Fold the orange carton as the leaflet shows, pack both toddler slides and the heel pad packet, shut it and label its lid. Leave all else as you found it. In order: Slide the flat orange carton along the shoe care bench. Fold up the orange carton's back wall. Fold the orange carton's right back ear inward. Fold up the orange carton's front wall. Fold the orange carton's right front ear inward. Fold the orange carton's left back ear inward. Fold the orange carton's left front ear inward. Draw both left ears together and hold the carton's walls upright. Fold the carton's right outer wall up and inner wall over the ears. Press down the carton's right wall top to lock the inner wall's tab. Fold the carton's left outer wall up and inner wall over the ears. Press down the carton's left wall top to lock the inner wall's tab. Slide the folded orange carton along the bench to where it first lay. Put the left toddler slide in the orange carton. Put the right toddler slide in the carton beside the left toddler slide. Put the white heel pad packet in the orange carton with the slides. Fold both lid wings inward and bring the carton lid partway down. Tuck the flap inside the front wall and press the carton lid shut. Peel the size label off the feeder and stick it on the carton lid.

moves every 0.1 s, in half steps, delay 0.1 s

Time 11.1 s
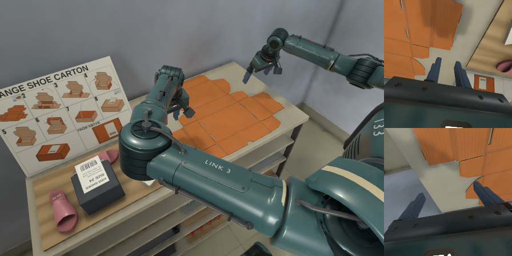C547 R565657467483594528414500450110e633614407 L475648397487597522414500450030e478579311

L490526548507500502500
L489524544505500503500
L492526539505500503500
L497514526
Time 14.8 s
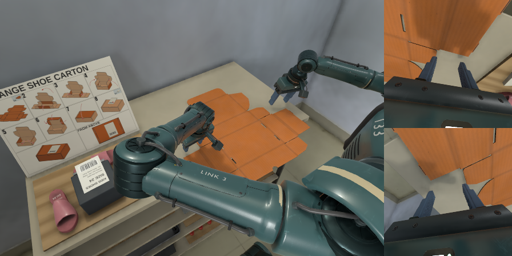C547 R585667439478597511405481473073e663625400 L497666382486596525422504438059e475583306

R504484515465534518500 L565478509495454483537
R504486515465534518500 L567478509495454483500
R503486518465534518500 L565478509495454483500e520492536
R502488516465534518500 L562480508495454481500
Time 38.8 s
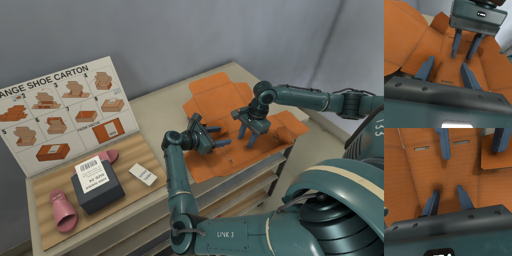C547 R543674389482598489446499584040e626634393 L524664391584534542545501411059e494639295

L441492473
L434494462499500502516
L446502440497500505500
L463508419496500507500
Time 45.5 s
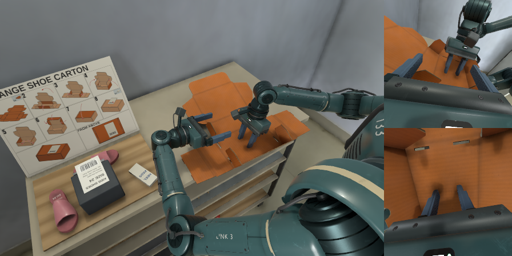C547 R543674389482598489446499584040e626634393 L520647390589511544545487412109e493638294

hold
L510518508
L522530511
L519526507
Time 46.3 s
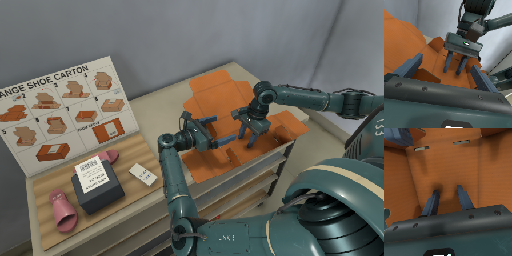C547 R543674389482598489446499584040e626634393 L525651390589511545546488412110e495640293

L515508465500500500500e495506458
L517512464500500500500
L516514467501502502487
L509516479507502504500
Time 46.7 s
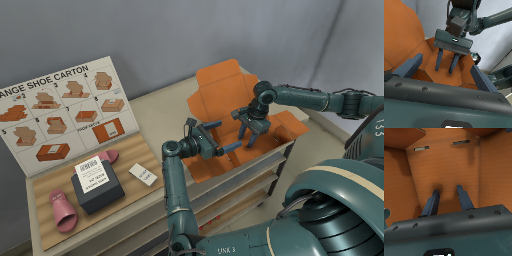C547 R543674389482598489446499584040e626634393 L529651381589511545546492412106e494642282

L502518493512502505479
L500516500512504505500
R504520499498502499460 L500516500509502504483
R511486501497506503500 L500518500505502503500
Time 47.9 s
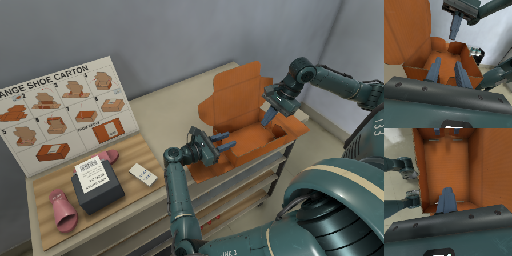C547 R562653395461592495439478576000e652632398 L529657380589510545545503411023e496644282

R578492520527466524500 L499518498493500498485
R580492520527466524500 L499518498491500496500
R578494520527466522500 L500518500491498498500
R577496523527466522500
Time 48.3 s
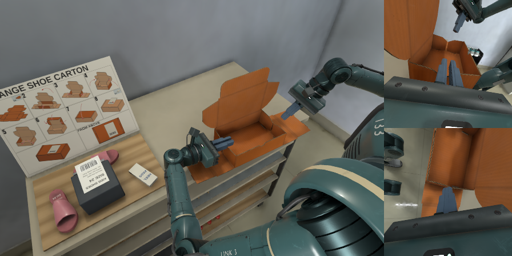C547 R580651399445584501428452551000e682625392 L529658380589510545545499411007e496644282

R574500521527466522500e622416452 L501514498496500499500
R570516520527466524500
R563532520525466524500
R553540519524470520500
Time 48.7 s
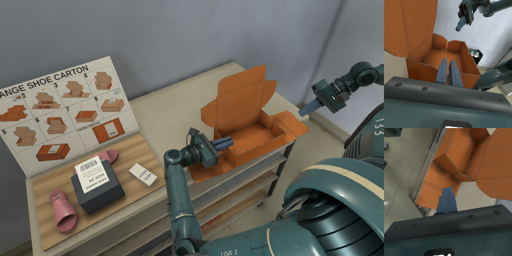C547 R594653403433574500428435524000e701611385 L529658380589510545545497411006e496644282

R542544518524474518500
R540546516521476517500 L500512500
R542546516521476517500e512498482
R540544516523474517500e511528472
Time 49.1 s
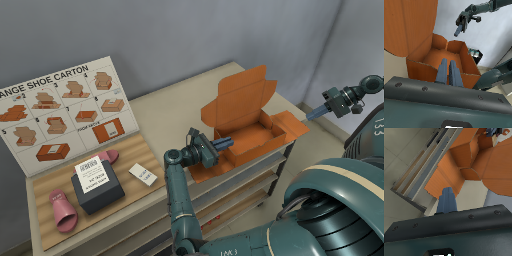C547 R605663407422563496437422496000e709600378 L529658380589510545545497411007e496644282

R537544513521476517500e508546467
R536540511519478516500e503550466
R525528508513484511500
R509512502507492504500
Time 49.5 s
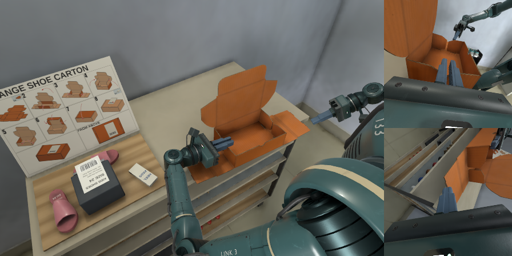C547 R612671410417554491449418476000e710610372 L529658380589510545545497411007e497644282

hold
hold
R500506500
R495534497
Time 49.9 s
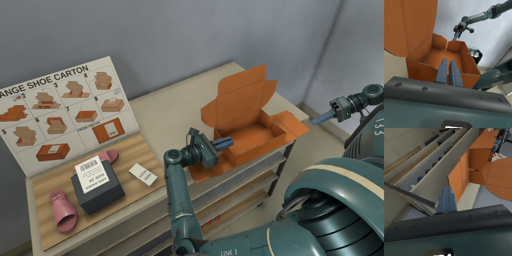C547 R612672409417554490449418474000e710610371 L529658380589510545545497411007e497644282

R490558492500502500500
R480546489
R476522488
R474498488
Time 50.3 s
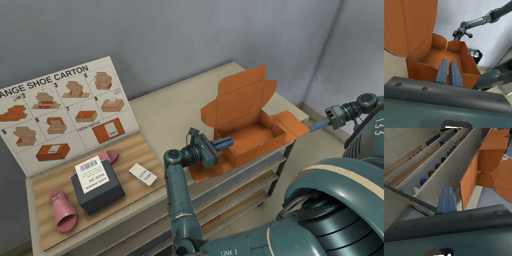C547 R610681408416554491449418475000e708618369 L529658380589510544545497411007e496644282

R476478488498498499500
R483454492498496499500
R489436497496496499500
R486428493496494499500
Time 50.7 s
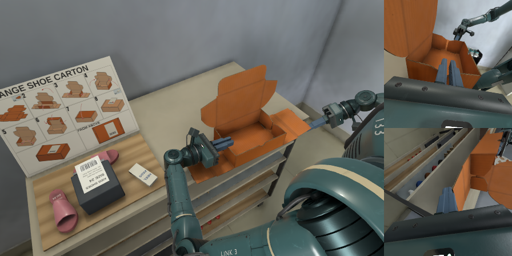C547 R605672405417555489449418475000e708613373 L529658380589510544545497411007e497644282

R479430491497492497513
R470436488496492495500
R465442485495490495524
R457452480493488498500 L502512499
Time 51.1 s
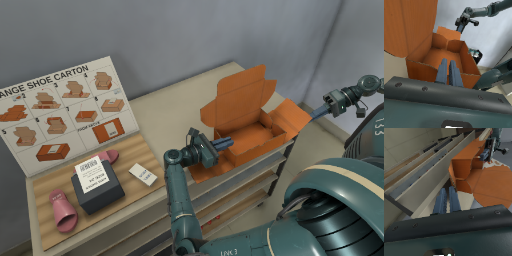C547 R600659403420557483448419474012e708608377 L529658380589510544545497411007e496644282

R451462478493488498520
R445472473493490496500
R443480474495492495518
R441490473495490495500
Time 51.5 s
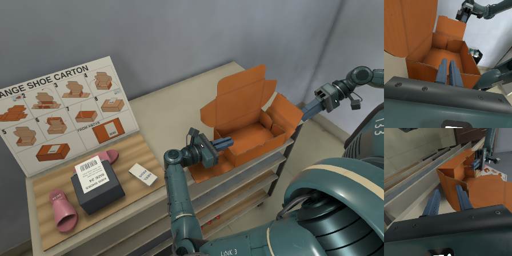C547 R590651398423558474447419474041e702614381 L529658380589510545545497411006e496644282

R441500473496490493516
R441508473499492488500
R441512473504494482507
R453518480506494478500
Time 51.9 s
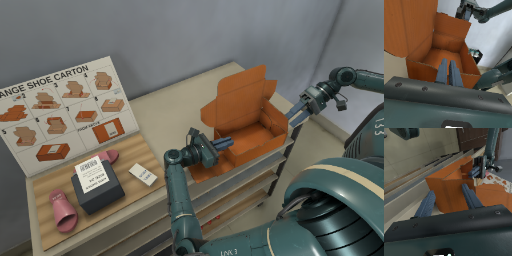C547 R577652391430564469443423472065e689624387 L529658380589510545545497411006e497644282

R469522486508496475504
R481526491513498472500
R488530495518500468500
R493530498520502468500
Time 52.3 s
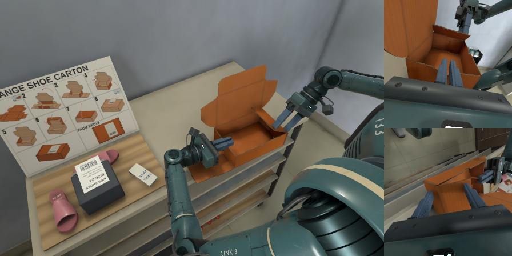C547 R570657388447581475428442463070e672628395 L529658380589510545545497411006e497644282

R498528499521502470492
R500524500521500470500
R500522500521500470486
R502522501523502469500
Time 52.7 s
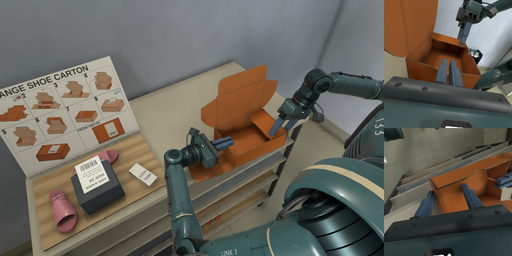C547 R570661388464593488418462457059e664628398 L529658380589510545545497411007e497644282

R502524501523502469496
R500526500521502470500
R498530501519502470500
R500540500513502478500
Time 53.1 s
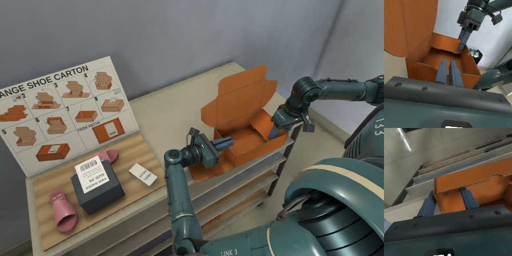C547 R570667388489599507411493455052e648628401 L529658380589510545545497411007e497644282

R502546501507502488485
R507532502504502493500
R507514504501500498480
R507506504
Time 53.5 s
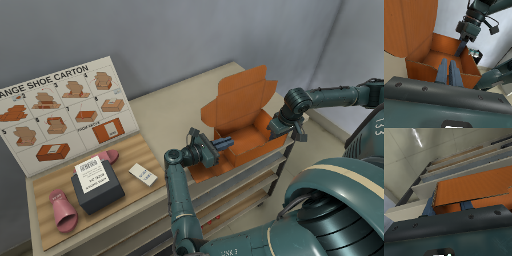C547 R572673389496599512410501457032e646629400 L529658380589509545545497411007e497644282

R507502504499498502490
R510502506498498501490
R512504505499500498490
R514504505501500498490
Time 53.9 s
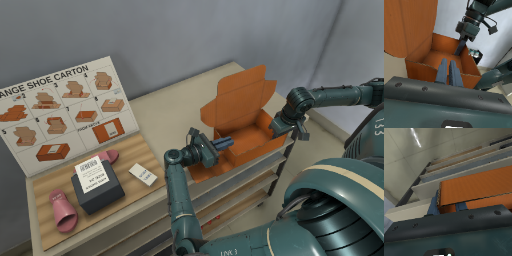C547 R573673390493599511410499456023e648629400 L529658380589510545545497411007e497644282

R514504507501500498490
R510504506501500496491
R505504503499500496492
R502504501499500498493
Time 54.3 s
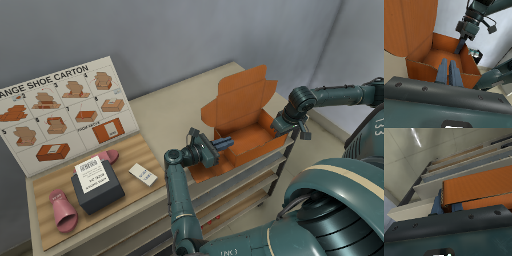C547 R575672390494599511410500456009e650629400 L529658380589510545545497411006e497644282

R501504502499498498495
R501504502498498501495
R500504500498500501500
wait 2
L502482485510504520493
L505454472521508538500
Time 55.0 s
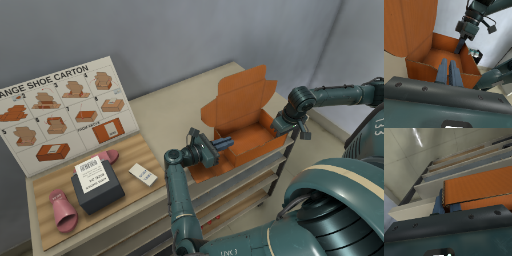C547 R575672390495599512410501456009e650629400 L529658380589510545545497411007e497644282

L509450479525510539500
L512468492526514534500
L520484505528518534500
L525492510531520537500
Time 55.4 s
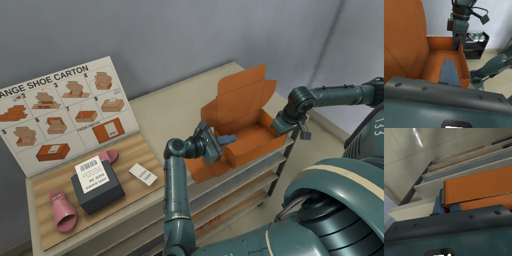C547 R575672390495599512410501456009e650629400 L532650376587529541533527410000e490638279

L526494512531520537500
L526494514531520537500
L526496514531520537500
L529496515533520539500
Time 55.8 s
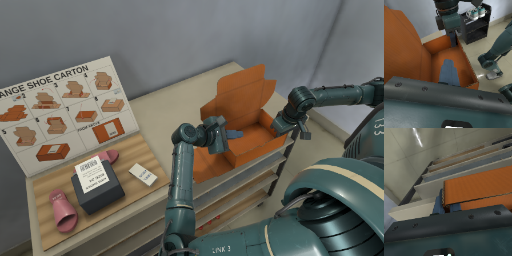C547 R575672390495599512410501456009e650629400 L538648379582545536508554416000e489636285

L530496519533522537500
L532498527530526533500
L537500536530528533500
L539502543529530531500
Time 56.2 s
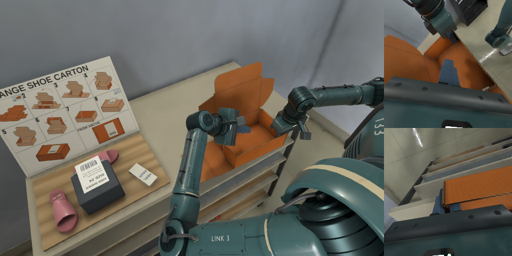C547 R575672390495599512410501456009e650629400 L544647383575557535480569431000e490635291

L540504547529532530500
L545504550529532530500
L553510552524528529500
L565514555517522524500
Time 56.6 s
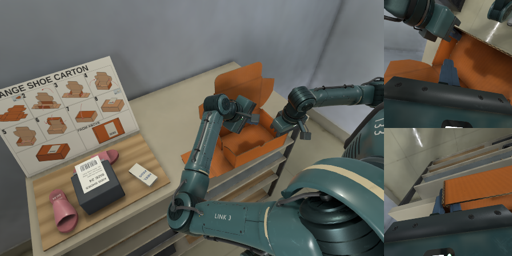C547 R575672390495599512410501456009e650629400 L553648393568567532448573456000e494633306

L567518550509512516500
L563518541502504508500
L537512523
hold
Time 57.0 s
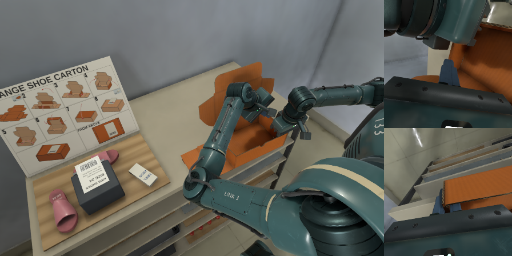C547 R575672390495599512410501456009e650629400 L567652404562573530435568468000e503632321

hold
L498502501500500500500
hold
L500502500
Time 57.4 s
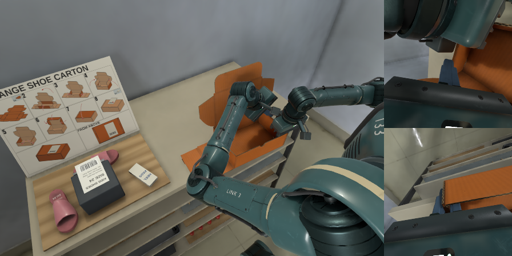C547 R575672390495599512410501456009e650629400 L568652405561573530434568468000e504632322

L499510498
L499522498501498502500
L499524498
L500522500500500500500
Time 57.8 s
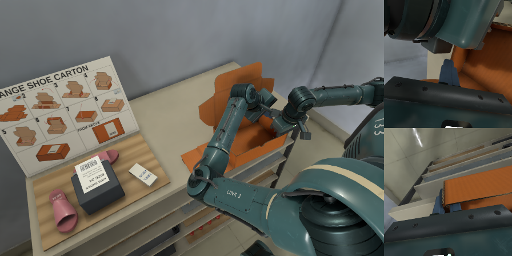C547 R575672390495599512410501456009e650629400 L569655405561573530434568468000e504633321

L499528498
L499534498
L499536498
hold
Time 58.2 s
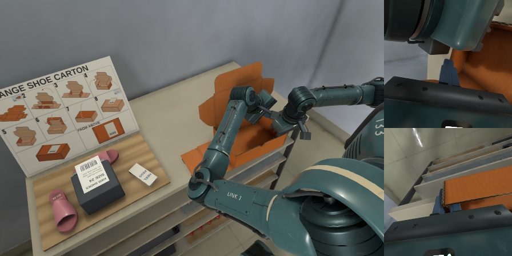C547 R575672390495599512410501456009e650629400 L569655405562572532436570469000e505634320

hold
R500504500498500501509 L497538497
hold
L498540499
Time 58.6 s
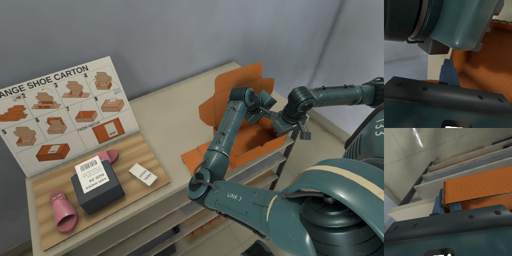C547 R575673390495599511410501456009e650629400 L569655405563571532436571469000e505634320

L498542499
hold
hold
hold
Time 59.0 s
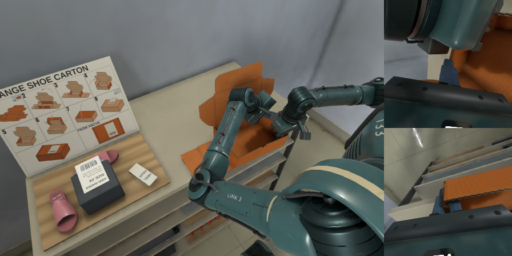C547 R575673390495599511410501456009e650629400 L569655405563571532436571469000e505634320

hold
R500502500500500500490 L498508499
L495478495e487480512
L481466491
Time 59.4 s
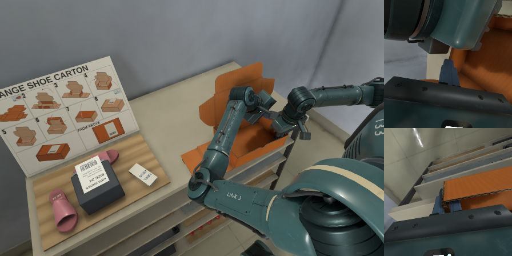C547 R575673390495599512410501456009e649629400 L568654404562573530435569468000e503632321

L462470481
L433482468
L416486457
L408488452
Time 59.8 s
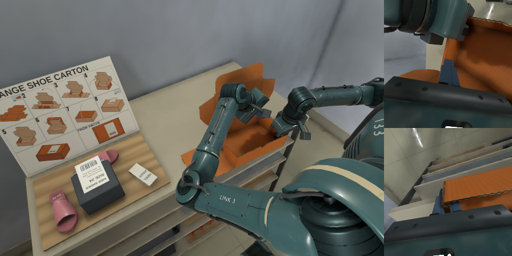C547 R575673390495599511410501456009e650629400 L555649397561573531434568468000e495630313

L410492450502500499500
L414498443506496498500
L418502435507494496500
L422506434509494495500
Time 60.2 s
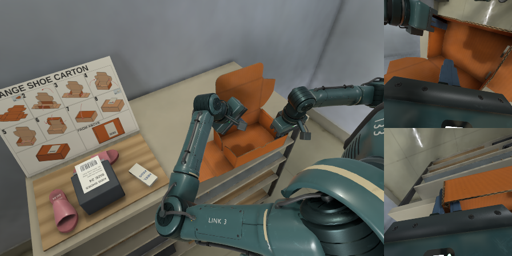C547 R575673390495599511410501456009e650629400 L538648386561572534436570468000e487629300

L426508433511492495500
L425508431511492495500
L425508431511492495500
L426508433511492495500
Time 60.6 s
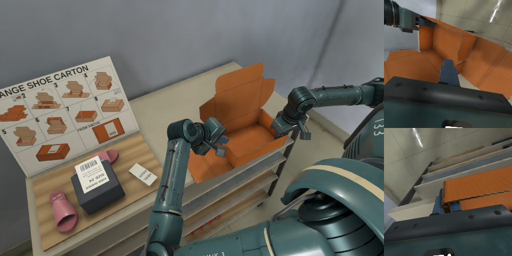C547 R575673390495599511410501456009e650629400 L521649371561566544441575471000e482627275

L426510433511492495500
L427524437509492495500
L429540443509492495500
L435558451509494495500
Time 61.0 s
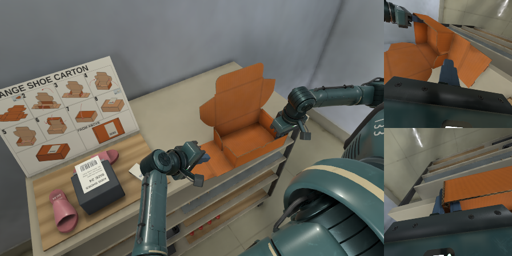C547 R575673390495599511410500456009e650629400 L505653356560559554446579473000e481618254

L441570460508494498500
L450568468506494498500
L460554476504496499500e510512491
Re503494503 L477532485
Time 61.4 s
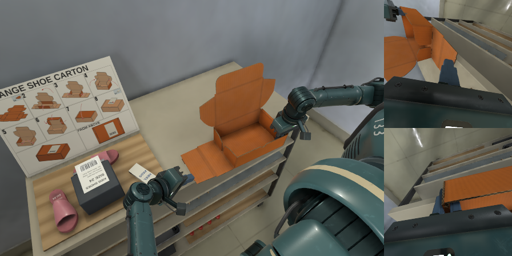C547 R575673390495599511410501456009e650629400 L493667348558555560449582475000e484618246

L495510495500498500500
hold
hold
hold
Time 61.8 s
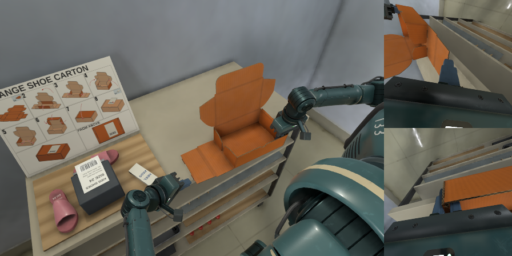C547 R575673390495599511410500456009e650628400 L491670346558554561449582475000e485618245

hold
hold
L502498501
hold
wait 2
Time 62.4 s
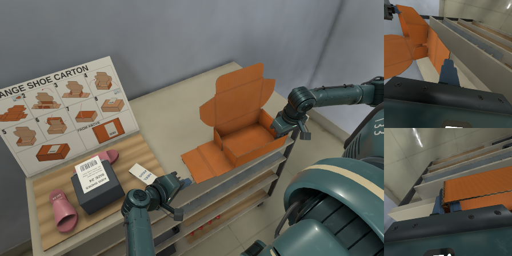C547 R575673390495599511410500456009e650628400 L491669347558555561449582475000e485618245

L505534495
L511562489
L521554494
L524524506
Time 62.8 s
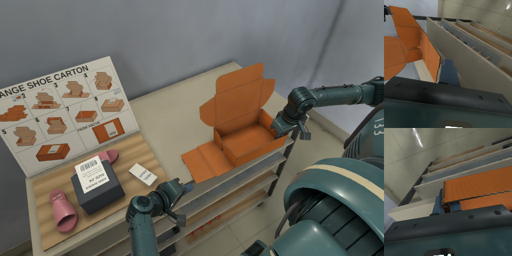C547 R575673390495599511410501456009e650628400 L493677345558554561449582475000e487622245

L526500512
L526480512
L517456508498502499500
L510436506498506499500
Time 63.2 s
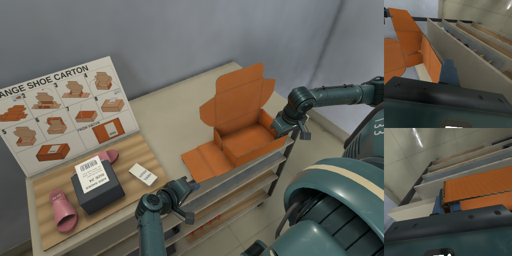C547 R575673390495599511410501456009e650628400 L499676347558555561449582475000e488623245

L511428511498506499500
L517430518496506499513
R500502500500498500500 L523436525494508500500
L528442528493510498523
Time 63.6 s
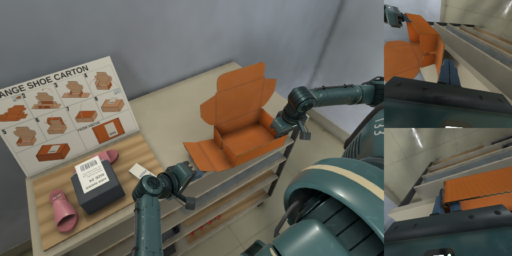C547 R575673390495599511410500457009e650629400 L501661350561556556448582474004e484617246

L536452527493510498500
L545460529493510498518
L549470528493508498500
L553480529493508498519
